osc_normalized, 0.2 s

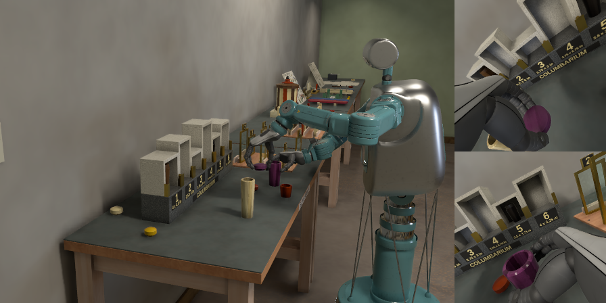R 501 182 62, 39 84 -38, 90 -43 0, 62, tips 15 9 124, 21 85 126, 4 86 125. L 502 431 143, 0 0 -100, -94 -34 0, 42, tips 15 -18 124, 21 -76 125, 4 -74 125. Base. Camera 93 2041 612, 30 -92 -25, -95 -32 1

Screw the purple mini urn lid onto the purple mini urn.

[0.000, 0.000, 0.000, 0.000, 0.000, 0.000, -0.24, 0.000, 0.017, 0.000, 0.000, -0.015, 0.000, 0.000, -0.015, 0.000, 0.000, 0.000, 0.000, 0.000, 0.000, 0.000, 0.43, 0.000, 0.000, 0.000, 0.000, 0.000, 0.000, 0.000, 0.000, 0.000, 0.000, 0.000, 0.000]
